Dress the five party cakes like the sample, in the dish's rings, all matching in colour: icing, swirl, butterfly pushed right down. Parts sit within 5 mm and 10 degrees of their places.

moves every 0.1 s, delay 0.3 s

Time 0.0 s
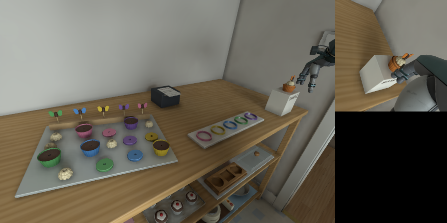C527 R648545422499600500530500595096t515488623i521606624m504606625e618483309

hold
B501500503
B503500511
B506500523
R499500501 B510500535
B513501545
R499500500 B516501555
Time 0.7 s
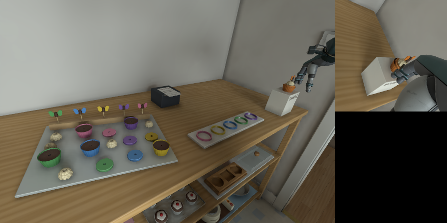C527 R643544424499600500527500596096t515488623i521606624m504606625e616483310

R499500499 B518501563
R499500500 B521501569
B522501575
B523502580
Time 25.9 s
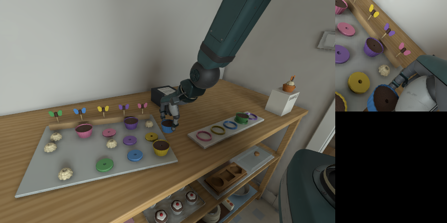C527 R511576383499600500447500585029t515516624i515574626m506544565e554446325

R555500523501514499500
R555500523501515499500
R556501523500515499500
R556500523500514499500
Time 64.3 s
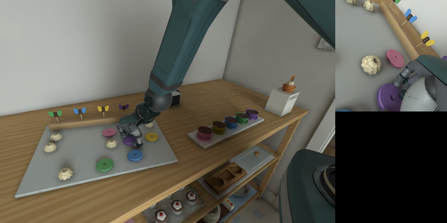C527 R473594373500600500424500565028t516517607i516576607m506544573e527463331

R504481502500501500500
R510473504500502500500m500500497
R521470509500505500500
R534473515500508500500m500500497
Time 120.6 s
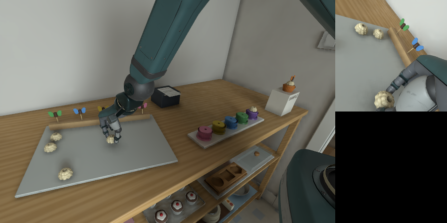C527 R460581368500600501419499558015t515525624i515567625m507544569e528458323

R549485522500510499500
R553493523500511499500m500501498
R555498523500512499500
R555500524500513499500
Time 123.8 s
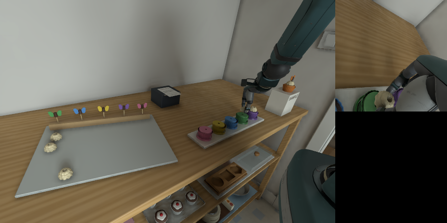C527 R593577421500600500516500599016t515525624i515567625m507545565e584453341

hold
hold
Rt500503499i500497499
Rt500499500i500499500
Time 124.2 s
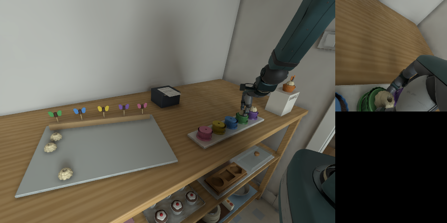C527 R593580421500600500516500599018t515524624i515568625m507545565e584454343

Rt500498500i500502500
Rt500496500i500504500
Rt500494500i500508500m500499502
Rm500499505
Ri500504500m500500506
Rm499500506
R499496499m499500505
R497487499500499500500
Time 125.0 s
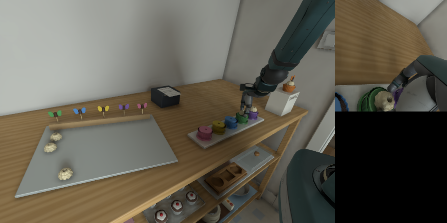C527 R593580421500600500516500599026t515518624i515575625m507544568e584454343

R488482494500497500500m500500502
R475484485500495500500
R462490478500492500500
R454494474500490500500
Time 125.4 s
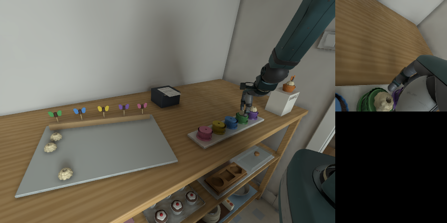C527 R592576421500600500515500599027t515518624i515576625m506544574e583452340

R449497472500489500500
R448499471499488500500
R447500471499487500500
R446500471500487501500
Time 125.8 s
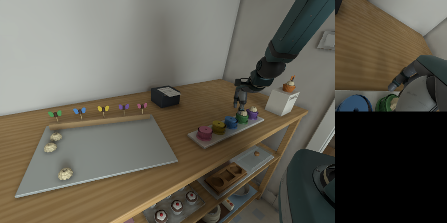C527 R576572412500600501503499600027t515518624i515576625m506544574e576446332

R446500471500487501500
R446500470499486501500
R446500470499485500500
R445500470500484500500
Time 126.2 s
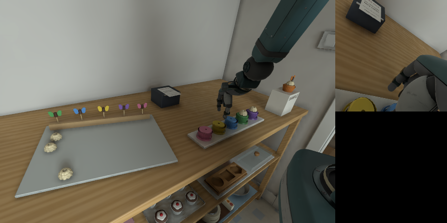C527 R555572400500600501485499599027t515518624i515576625m506544574e569444326

R445500471500484501500
R445500470499485501500
R445500469499485501500
R445500469500484501500
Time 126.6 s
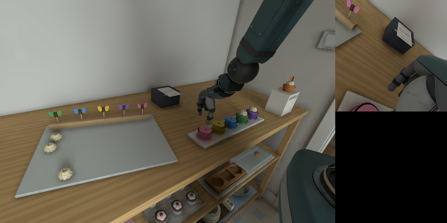C527 R534572388501600501464500593027t515518624i515576625m506544574e562442322

R445500469500484501500
R445500469500484501500
R445500469499485501500
R445500469499485501500
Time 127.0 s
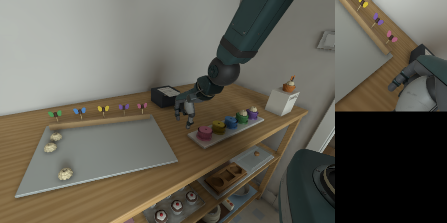C527 R513572376501600501444500583027t515518624i515576625m506544574e555443318

R445500468499485501500
R445500468500486501500
R446500468500486501500
R446501468499487500500
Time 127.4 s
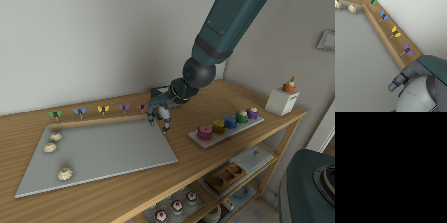C527 R492572365501600500427500569027t515518624i515576625m506544574e547444315

R446500468499488500500
R446500468500488501500
R447502467500489501500
R447504468500490501500
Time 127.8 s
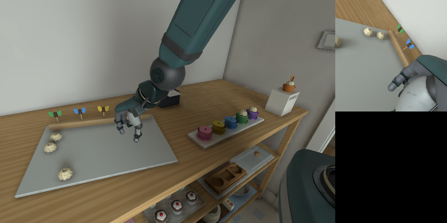C527 R471572353501600500416501554027t515518624i515576625m506544574e538447313

R451507470500491501500
R456512473500492501500
R467516479500494500500
R479518487
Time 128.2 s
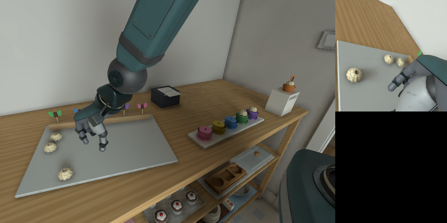C527 R450573341500600500408500540027t515518624i515576625m506544574e527453310

R490515494500499501500
hold
hold
R500500499
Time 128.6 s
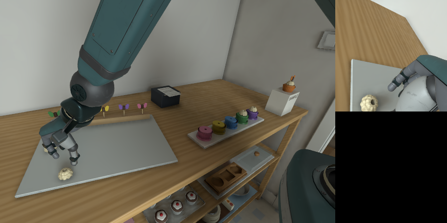C527 R438580334501600500406501533027t515518624i515576625m506544574e519459309

hold
R499503499
R500508499
R500514500
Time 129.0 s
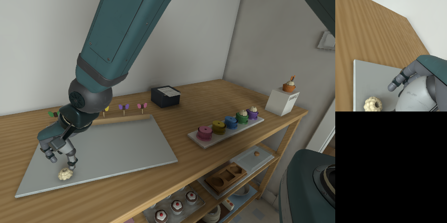C527 R438581333500600500405500533027t515518624i515576625m506544574e519460309

R500517500
R500516500
R500512500
R500507500
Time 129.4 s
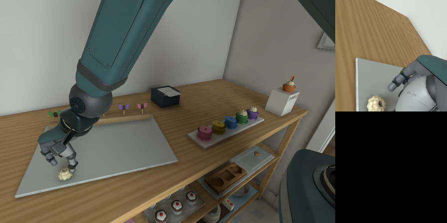C527 R438585333500600500405500533027t515518624i515576625m506544574e516463310

hold
hold
hold
hold
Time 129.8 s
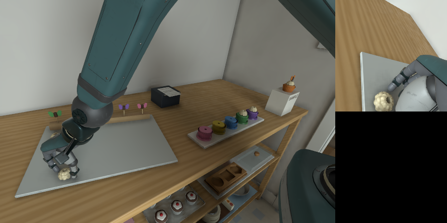C527 R438589333500600500405500533027t515518624i515576625m506544574e514465311

Rt500503500i500497500
Rt500505500i500496500
Ri500496500
Rt500504500i500496500
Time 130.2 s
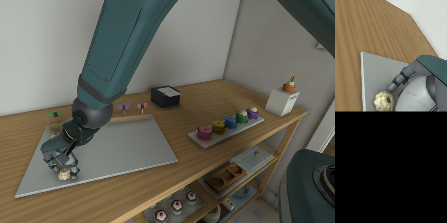C527 R438589333500600500405500533027t515518624i515575625m506544574e514465311

Rt500503500i500496500
Rt500503500i500496500
Rt500504500i500496500
Rt500504500i500495500
